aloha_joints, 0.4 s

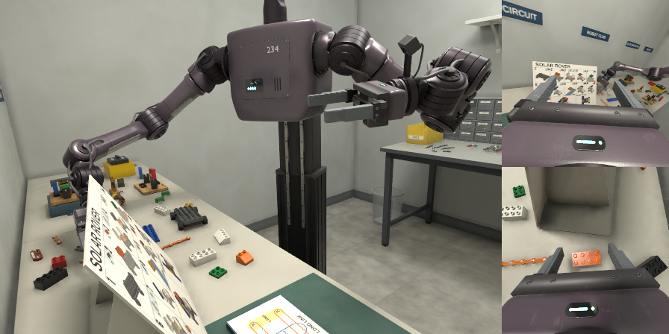R joints 32 43 -34 68 -67 0 -164, 549 -235 853, 22 60 -77, 94 -34 0, 86. L joints -34 46 49 125 -54 38 -118, 415 275 1189, 55 -83 -7, -81 -56 16, 110. Torso joints 806. Base. Camera 959 472 1233, -81 -53 -25, -53 84 -6
[-0.602, 0.798, 0.850, 2.179, -0.936, 0.665, -2.062, 1.00, 0.553, 0.756, -0.593, 1.183, -1.169, -0.005, -2.858, 0.78, 0.806, 0.000, 0.000, 0.000]

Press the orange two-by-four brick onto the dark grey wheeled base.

[-0.602, 0.798, 0.850, 2.179, -0.935, 0.665, -2.062, 1.00, 0.608, 0.750, -0.701, 1.086, -1.142, 0.070, -2.929, 0.78, 0.807, 0.000, 0.000, 0.000]
